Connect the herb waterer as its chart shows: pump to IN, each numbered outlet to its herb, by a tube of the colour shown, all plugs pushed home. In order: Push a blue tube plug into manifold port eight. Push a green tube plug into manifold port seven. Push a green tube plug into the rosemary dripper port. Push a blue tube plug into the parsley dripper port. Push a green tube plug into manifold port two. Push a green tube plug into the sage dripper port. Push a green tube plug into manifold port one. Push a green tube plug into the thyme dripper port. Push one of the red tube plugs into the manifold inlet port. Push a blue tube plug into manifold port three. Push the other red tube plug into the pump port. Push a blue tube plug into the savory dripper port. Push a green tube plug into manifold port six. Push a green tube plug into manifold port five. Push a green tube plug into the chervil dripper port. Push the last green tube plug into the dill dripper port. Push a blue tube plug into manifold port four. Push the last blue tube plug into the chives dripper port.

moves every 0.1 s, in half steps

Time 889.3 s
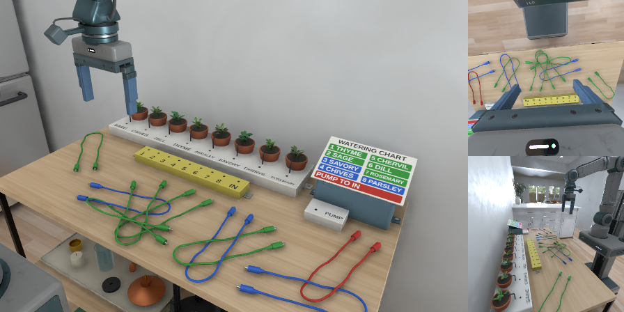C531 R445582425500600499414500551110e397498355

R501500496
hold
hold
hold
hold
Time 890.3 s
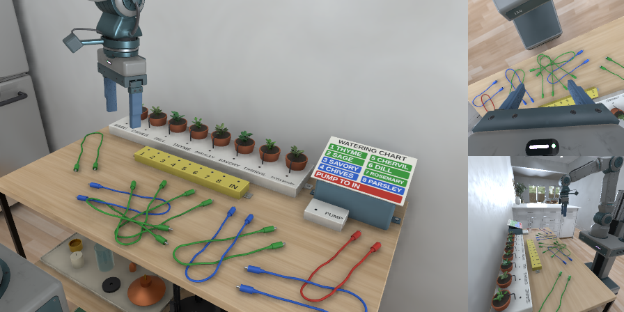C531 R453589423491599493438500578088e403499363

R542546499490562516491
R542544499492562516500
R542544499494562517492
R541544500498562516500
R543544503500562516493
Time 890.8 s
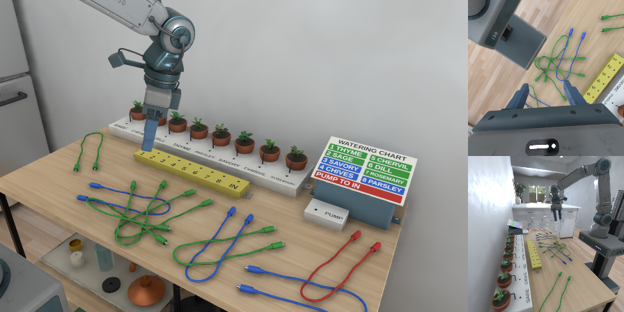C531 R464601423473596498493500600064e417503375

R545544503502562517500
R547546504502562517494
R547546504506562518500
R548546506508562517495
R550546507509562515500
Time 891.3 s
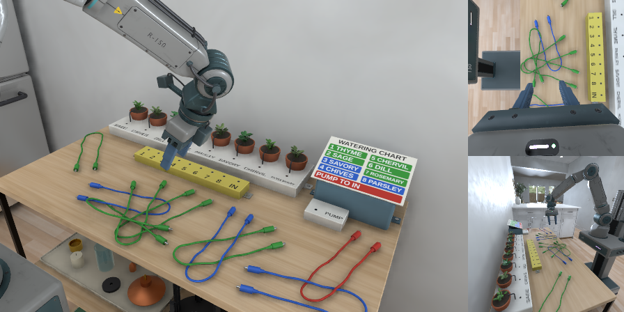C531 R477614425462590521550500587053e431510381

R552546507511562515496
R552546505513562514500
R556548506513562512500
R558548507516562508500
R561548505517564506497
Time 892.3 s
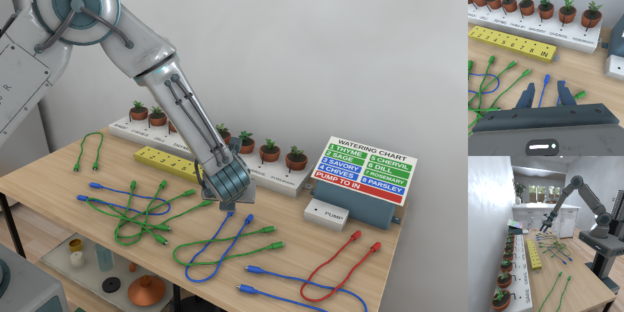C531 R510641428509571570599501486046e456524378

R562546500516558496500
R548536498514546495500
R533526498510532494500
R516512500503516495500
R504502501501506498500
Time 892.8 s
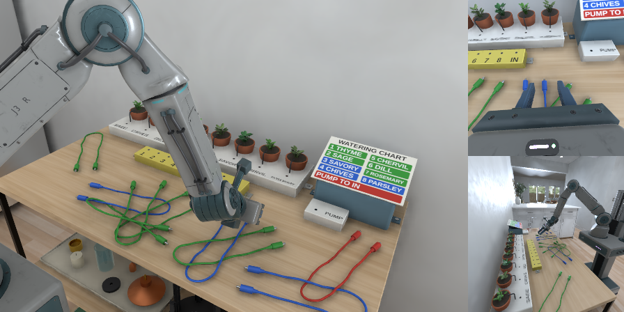C531 R519648427534564569590500456046e462531379

hold
R499500502
hold
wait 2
R501512511498500501492
R501526519493498502486
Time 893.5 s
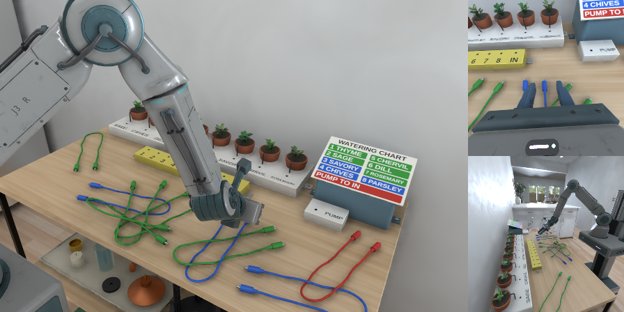C531 R519649428534565568590500455038e462532380

R502536523493498504500
R503540519493500504500
R503538513
R500528506
R502514501
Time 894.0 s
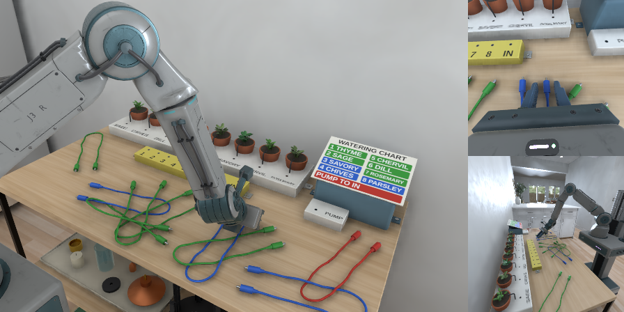C531 R520659432532569565590500456032e466538385

hold
hold
R498500499500500500468
hold
hold
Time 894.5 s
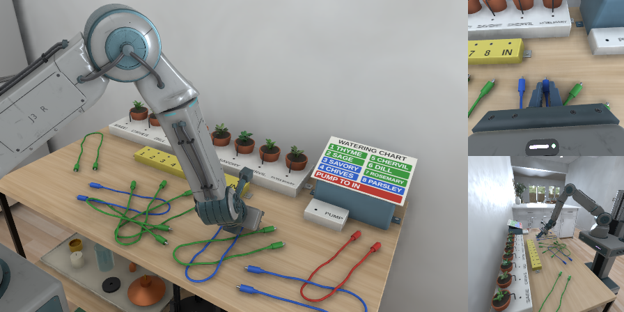C531 R520659432532569565590500456012e466538385

hold
hold
hold
R500480500498494501500
R498456501495488503500
R490438506489472503500e469458492
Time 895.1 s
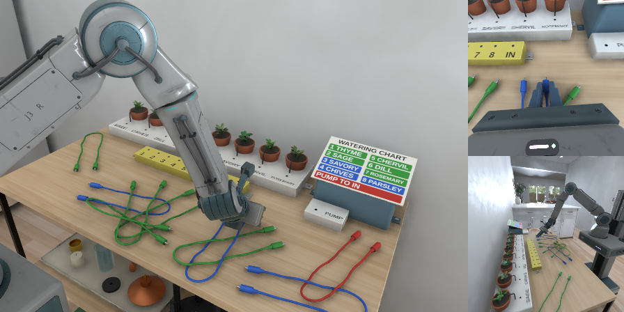C531 R520655432528570565592500460012e464535383

R483436508482458506500e464462503
R479450511476448504500
R477470510474442504500
R474484512473440501500
R475492510473440499500
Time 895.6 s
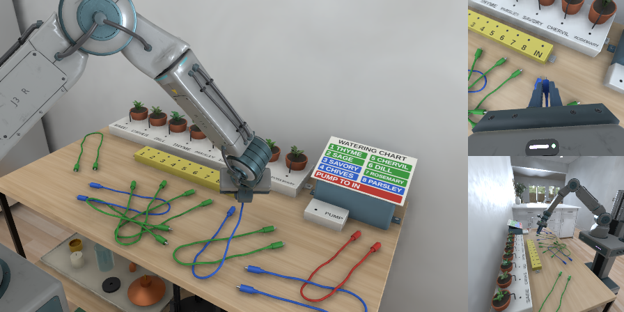C531 R514644435496583555600500507012e457530388

R477492510474438495500
R479492511475438491500
R480492511476440488500
R483492510477440486500
R482492512477440484500
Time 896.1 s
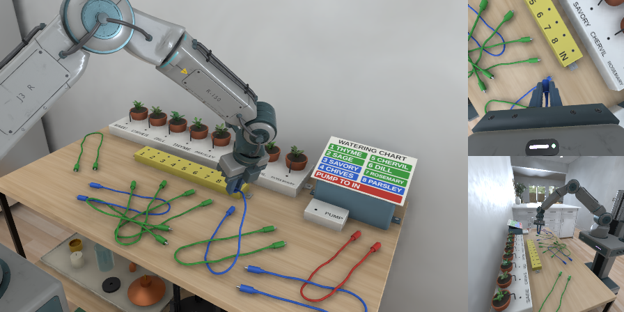C531 R509641438480594527579500561012e453533398

R484492512480440480500
R486492515483440477500
R488492515486442476500
R487490517488442474500
R487490519491442473500
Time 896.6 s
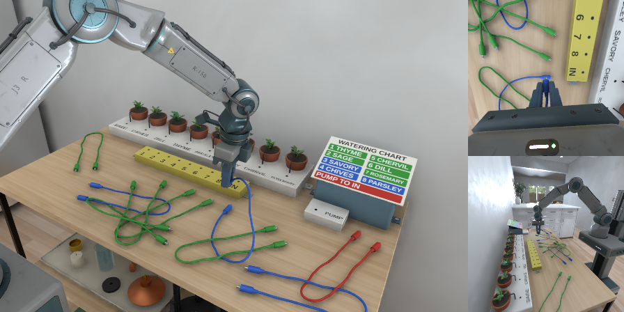C531 R505639442493600503534499594012e444531406

R488490522493442471500
R490490524495442470500
R489490528500444469500
R488490532502444468500
R487490536507444467500
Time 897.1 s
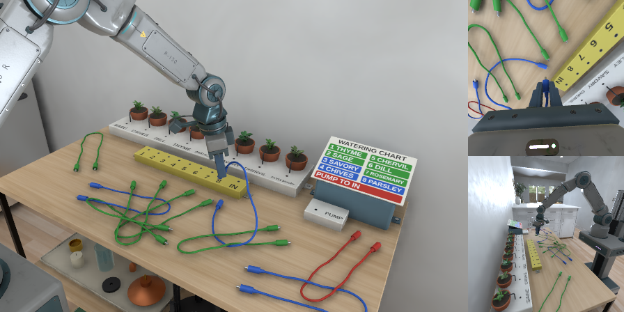C531 R502636449520598504479500598012e433524406

R484488537511444466500
R484488539517446467500
R484492543518446470500
R493504550522450471500
R500518554524456473500
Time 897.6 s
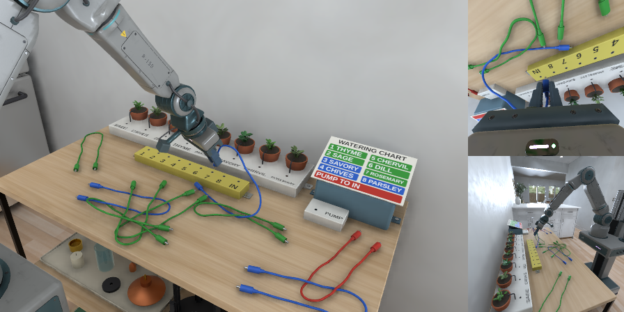C531 R498635461539585534434500575012e432519400

R512532551520470480500
R522542543516486488500
R524542533510496492500
R521536524505500495500
R511520515503500497500
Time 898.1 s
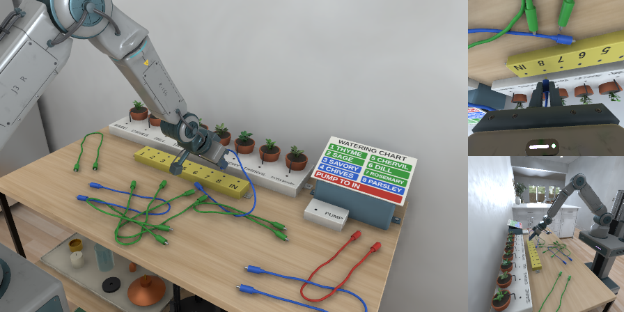C531 R503645472542575550423500564012e444529403

R503508505
hold
hold
hold
hold
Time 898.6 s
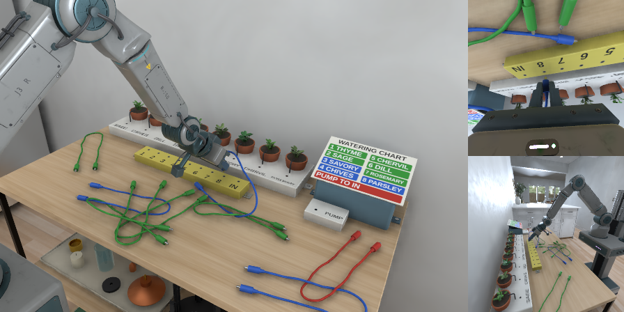C531 R503646472543575550423500564012e444530404

hold
hold
R502500499
hold
R500500500
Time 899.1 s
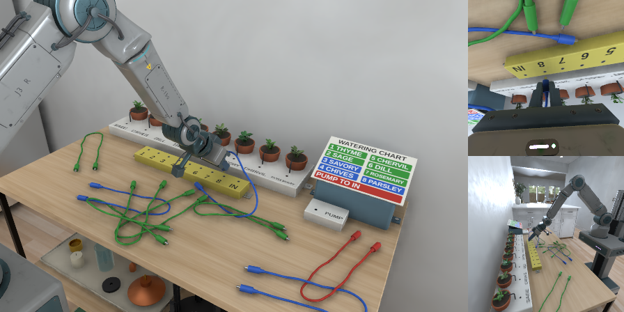C531 R504646472543575550423500564012e444530404

hold
hold
R502508499502500499500
R504516499
R504520499
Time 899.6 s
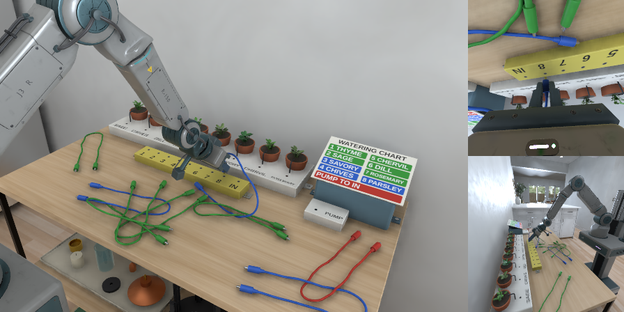C531 R504648472543574551423500564012e445531404

R502518499
R501518498
R499522498500500500500
R499530498
R499530496
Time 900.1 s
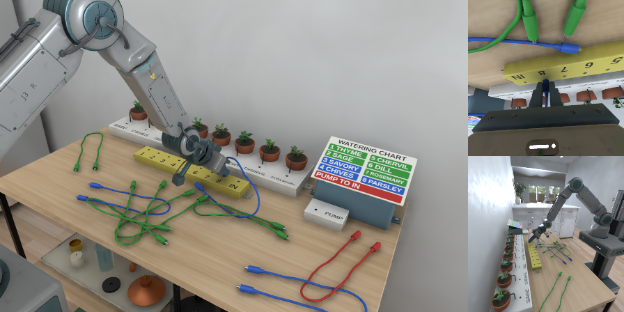C531 R504651472544573553423500564012e447533406

hold
hold
R501510498
R502500499
R502498499
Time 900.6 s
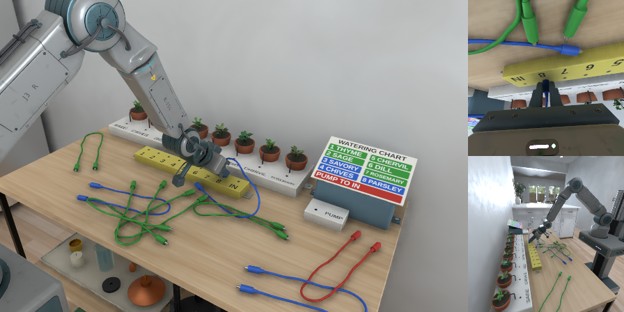C531 R504651472543574552423500564012e447534406

hold
R502498499
hold
R502498499500500500511
hold
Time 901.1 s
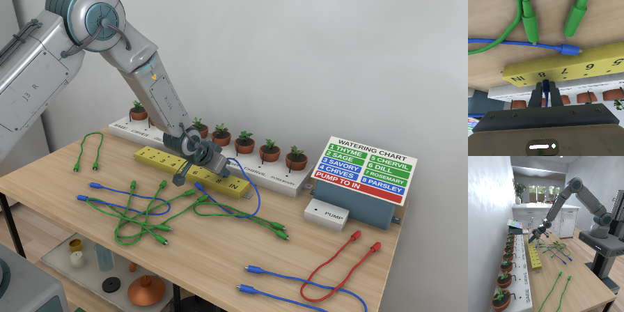C531 R504651472543574552423500564023e447534405

hold
R498500501
R496498499
R490484491
R483468479
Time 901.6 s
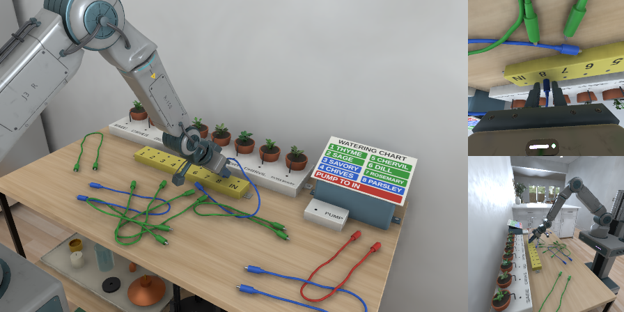C531 R503650471543574552423500564023e446532405

R472450464498498499500
R469442453495494505505
R478454451484484512500
R497474448472472520509
R511488449463464521500
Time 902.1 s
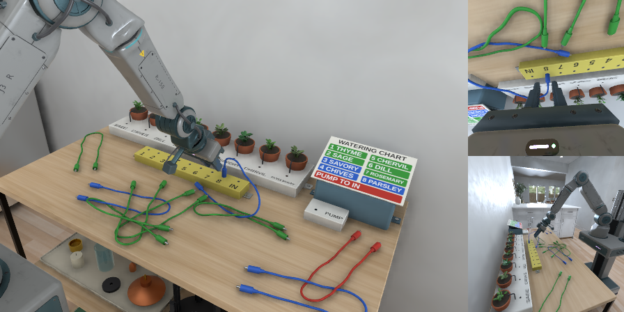C531 R497638460531583547416500555023e447521387

R519492449458460520513
R523498452456458519500
R527502453454456517503
R531506454453454513500
R530508458452456508500
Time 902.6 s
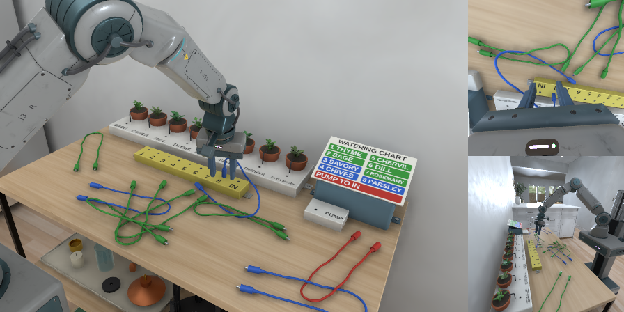C531 R504638446504599515401501517039e462529377

R531510461453456504500
R535510462454454500504
R539512463453454496500
R542514467455452490500
R545516470458452487500
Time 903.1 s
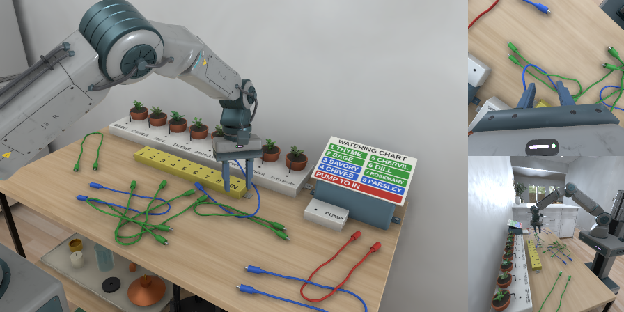C531 R514641436507596474404500473043e465540389

R547516471459452483500
R550518474460452477500
R551518478463450474503
R552520483468450473500
R553520487470452472500
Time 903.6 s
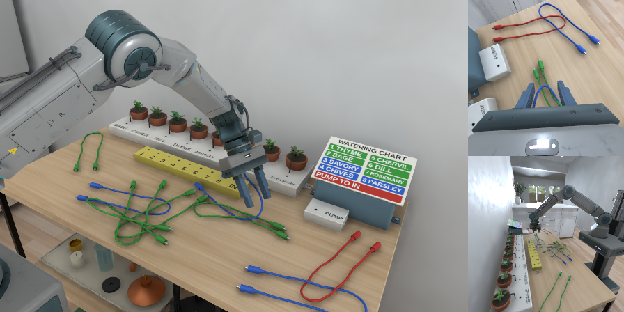C531 R527645429542578454425500433046e462545400

R544518491476458475500
R533516494484468481500
R519510497493480488500
hold
hold
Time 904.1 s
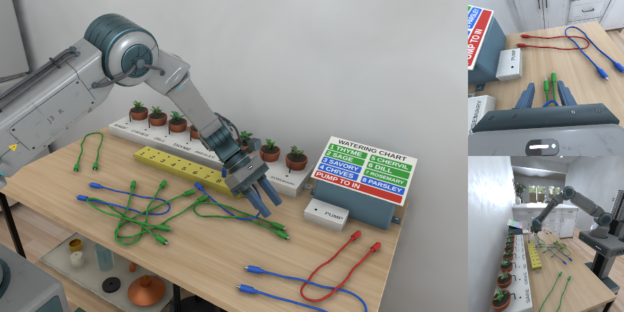C531 R535648428563565458444500417046e460546404

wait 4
R499500502
hold
hold
R502502499498500499487
R509510496499500498500
R516518494499500498480
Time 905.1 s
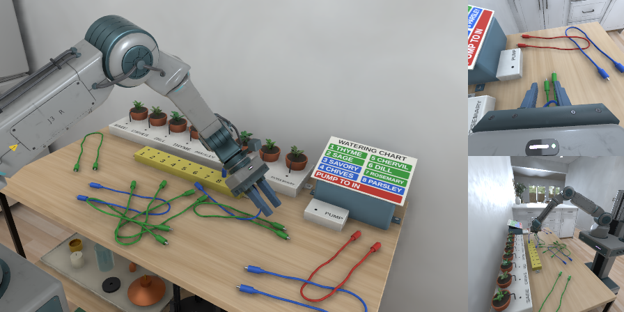C531 R536649428564564457444500417033e460548405

R519526491499500498500
R519530491
R512530495e514524502
R504524499e510520503
R503514505e505514503
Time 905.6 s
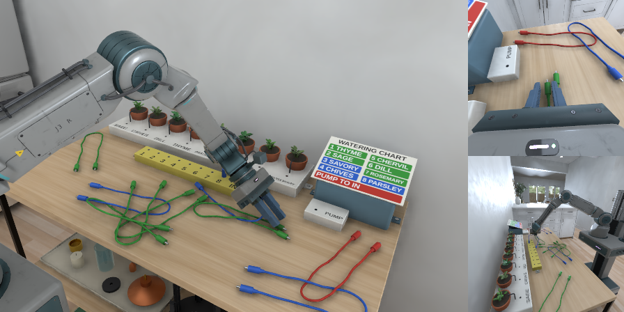C531 R539656426564563457444500417022e463554406

R504504509e503510505
Re504506501
R501502502
R502508501
R500516500
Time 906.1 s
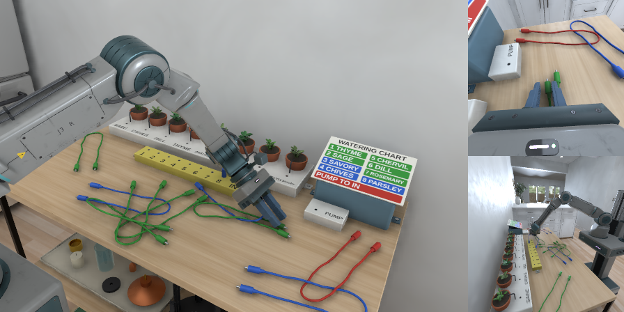C531 R540658427564563457444500417022e464556406

R500514500
hold
hold
R500502500500500500478
hold
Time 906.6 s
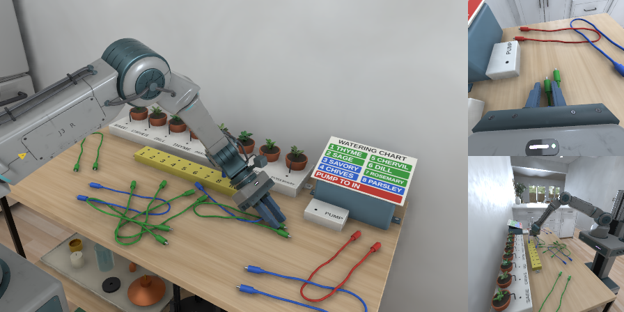C531 R540659427564563457444500417013e464557407

hold
hold
hold
hold
R500482500501502502500
R496462501503506505500
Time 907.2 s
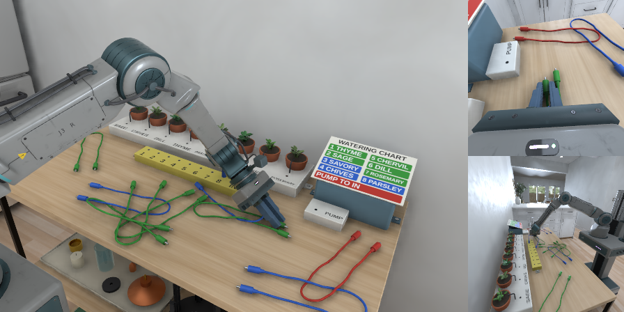C531 R540658427564563456444500417012e464556406

R485440502509520513500
R470434505516534519500
R456444511521544524500
R446464517526550526500
R441480520529552524500
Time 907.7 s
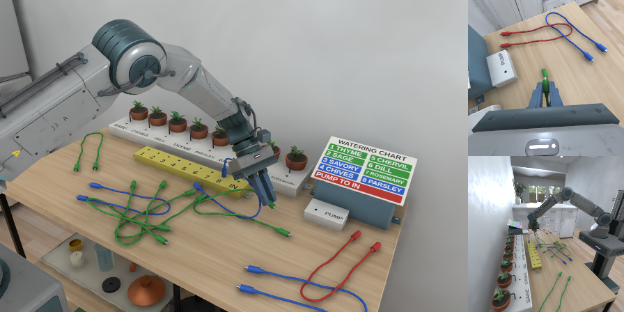C531 R531644430537580452420500439012e464548400

R441486522532552521500
R440488526535552517500
R441488528535554515500
R442488532536552512500e507474458
R445488535539552508500e501466455
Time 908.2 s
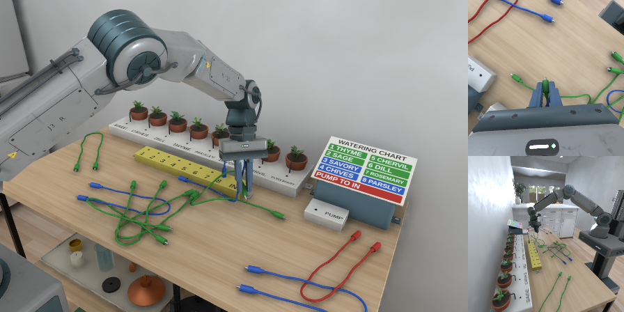C531 R515641437504595470401500484012e466543392

R447488538540550504500
R448488542541550500500
R449486547542550497500
R450486549543548493500
R451486553542546488500
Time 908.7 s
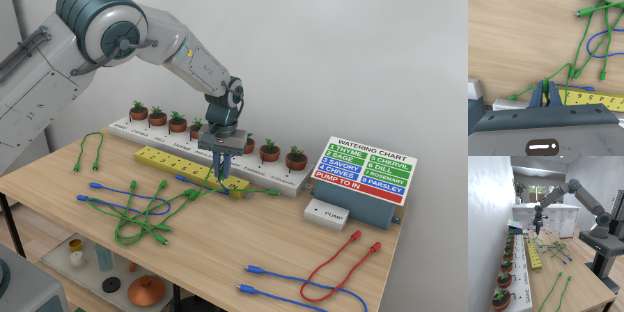C531 R501637449501600509405498531012e460530382

R451486560541544484500
R454488565540544480500
R459490564540542475500
R473500557533532478500
R487510548525524482500
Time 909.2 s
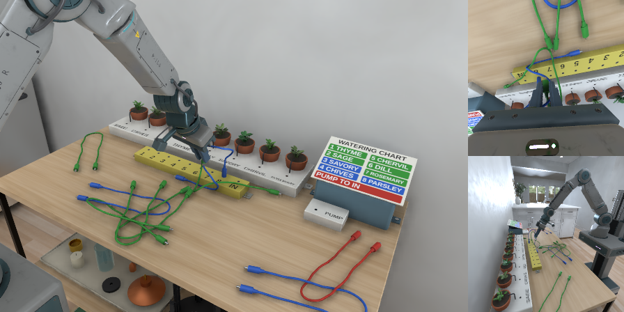C531 R489635465528588538423497564012e439519393

R499520543521520483500
R510528540517512484500
R521536537512506487500
R528540528508502492500
R523534523506500493500
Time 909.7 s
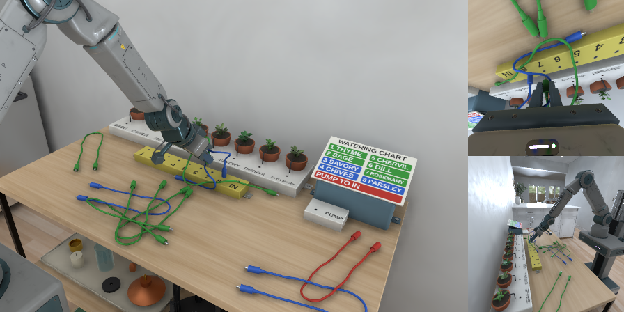C531 R493643475542578546429497571012e429527412

R513520512
R503508505
hold
hold
hold
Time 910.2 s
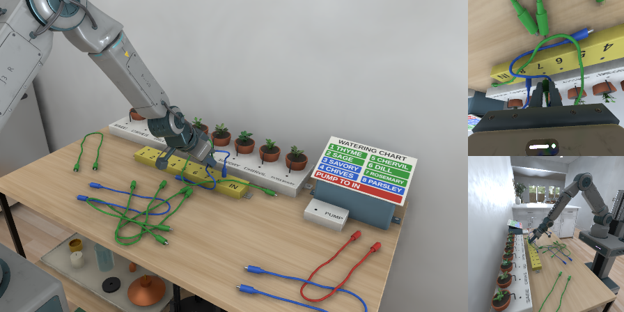C531 R495646477544577547429497571012e429530415

hold
hold
hold
hold
R502506501501500498500
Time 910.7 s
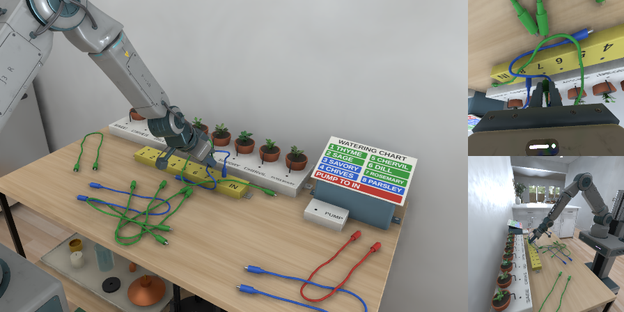C531 R495646477544577547429497571012e429530415

R502512501500500494500
R502516501
R500516500
R501518498
R499520498
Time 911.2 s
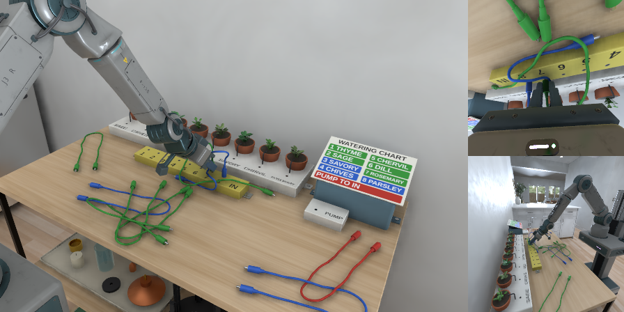C531 R495650477546575547429499571012e427533419

R497526497
R497530497
R497528497
R497518497
R496508499
